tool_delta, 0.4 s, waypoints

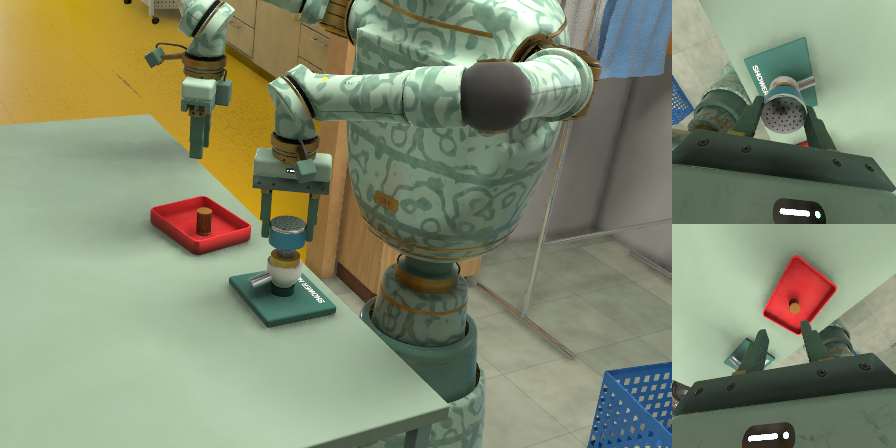R -165 547 1393, -1 100 -1, 5 1 100, 46. L -7 600 1220, 1 100 0, -100 1 1, 55. Camera 722, 5 43 90, 99 -11 0

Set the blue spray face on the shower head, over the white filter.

R500500500500500500500 L500500510500500500490
